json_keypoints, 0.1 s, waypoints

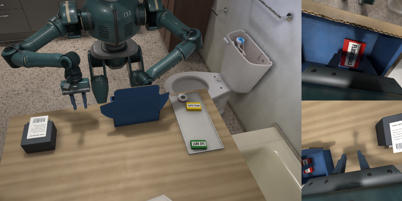R 485 -218 143, 35 0 -94, -2 -100 0, 34. L 470 73 21, 0 1 -100, 2 100 1, 57. Base. Camera 1167 -98 924, -63 19 -75, 24 97 4
{"right": {"points": [442.8, -217.4, 255.7, 485.7, -190.9, 143.5, 484.5, -244.9, 143.2]}, "left": {"points": [469.4, 71.7, 140.7, 470.4, 110.9, 21.0, 469.0, 34.4, 20.4]}, "base": [0.0, 0.0, 0.000]}

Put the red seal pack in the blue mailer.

{"right": {"points": [443.3, -217.4, 255.3, 486.1, -190.9, 143.1, 484.8, -244.9, 142.8]}, "left": {"points": [469.2, 72.1, 137.4, 470.2, 117.7, 17.7, 468.3, 28.2, 17.1]}, "base": [0.0, 0.1, 0.001]}
